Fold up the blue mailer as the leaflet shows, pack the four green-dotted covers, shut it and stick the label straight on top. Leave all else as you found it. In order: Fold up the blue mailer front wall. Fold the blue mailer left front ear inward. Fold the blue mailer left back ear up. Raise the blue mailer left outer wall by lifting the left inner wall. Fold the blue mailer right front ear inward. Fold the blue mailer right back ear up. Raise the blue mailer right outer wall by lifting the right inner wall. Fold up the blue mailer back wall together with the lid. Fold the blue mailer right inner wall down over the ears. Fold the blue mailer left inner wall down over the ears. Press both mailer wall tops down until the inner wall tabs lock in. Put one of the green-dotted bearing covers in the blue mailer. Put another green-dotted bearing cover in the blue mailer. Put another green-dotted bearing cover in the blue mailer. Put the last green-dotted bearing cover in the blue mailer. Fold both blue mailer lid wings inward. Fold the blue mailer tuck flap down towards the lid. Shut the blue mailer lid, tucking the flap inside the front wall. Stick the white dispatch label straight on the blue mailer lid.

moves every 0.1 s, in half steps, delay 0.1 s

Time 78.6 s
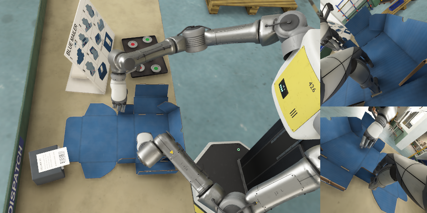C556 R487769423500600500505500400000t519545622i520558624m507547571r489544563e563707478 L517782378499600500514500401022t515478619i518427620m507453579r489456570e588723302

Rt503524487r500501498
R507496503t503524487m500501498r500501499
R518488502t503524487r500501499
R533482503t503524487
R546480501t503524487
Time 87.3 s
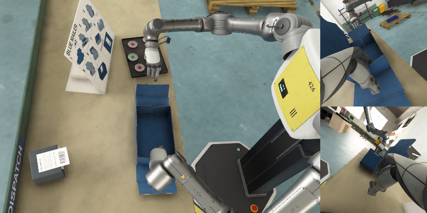C556 R524766465503591460506459409012t516531622i518571624m507547580r489544571e602717517 L534772359514599507512506401027t515479622i517420624m506454580r489457571e599719281

hold
hold
Lm500498506
hold
R501498497 Lm501497505
R501496497
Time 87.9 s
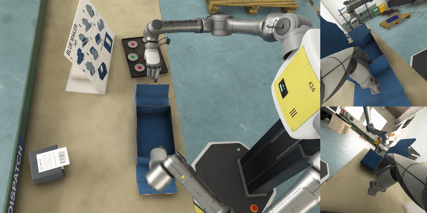C556 R524767465503591459507459409012t516531622i518571624m507547580r489544571e602717517 L534772359514599507512506401027t515479622i517420624m506454580r489457571e599719281

Lm500498505
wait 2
Rt500499501i500501502m500500501
Rt498492506i499510508m499501510
Rt495478512i501524512m498515537 Lm499499506
Rt494466510i505533509m499538550
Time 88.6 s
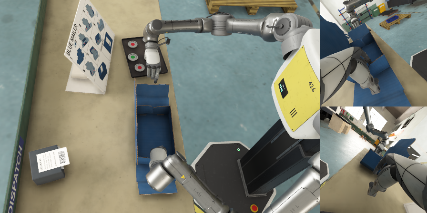C556 R524767464503591459507459409020t515526627i517579630m506547588r489544571e602717517 L534772359514599507512506401027t515479622i517420624m507453579r489457571e599719281

Rt495470504i506525503m499560540
Ri506514498m502549516 Lm500499506
Rt499492498i504506499m502528502
hold
Lm500499506
